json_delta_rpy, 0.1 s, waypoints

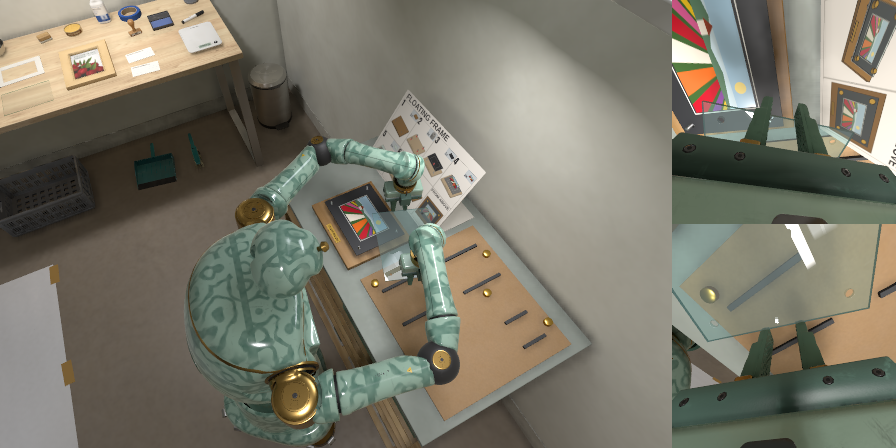R 497 4 105, 0 -4 -100, 98 -18 0, 29. L 543 260 106, 0 4 -100, 98 -17 -1, 28. Base. Camera 147 -429 1201, 14 53 -84, 96 -29 -2

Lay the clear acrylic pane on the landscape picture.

{"right": {"position": {"x": -2.3, "y": 8.7, "z": 2.8}, "rotation": {"roll": 1.4, "pitch": -0.3, "yaw": 0.3}}, "left": {"position": {"x": -2.4, "y": -9.6, "z": 1.8}, "rotation": {"roll": -1.7, "pitch": 0.5, "yaw": 0.2}}, "base": {"forward": -4.1, "left": 0.6, "turn_left": 14.8}}
